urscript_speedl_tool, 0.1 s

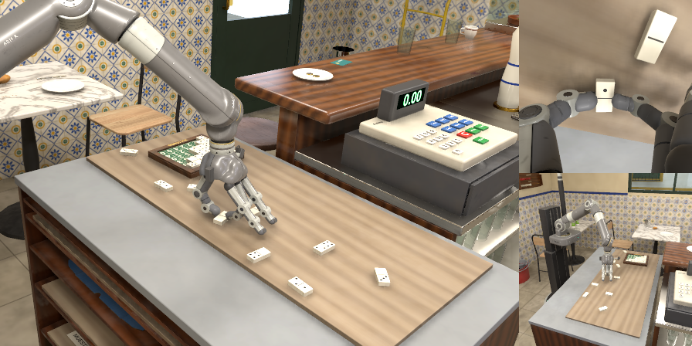R -40 714 1206, 6 100 -4, 88 -7 -47, 18, tips 0 -23 158, 30 120 161, 0 18 160, -30 122 159. Base. Camera 738, 3 44 90, 100 -7 0

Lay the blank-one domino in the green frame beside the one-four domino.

speedl(in_tool([-0.001, 0.003, -0.050, 0.00, 0.00, 0.00]), a=5)
rq_move(250)
set_thumb([0.000, 0.000, 0.000])
set_index([0.000, -0.031, 0.031])
set_middle([0.000, 0.000, 0.000])
set_ring([0.000, -0.039, 0.029])
set_base([0.000, 0.000, 0.00])
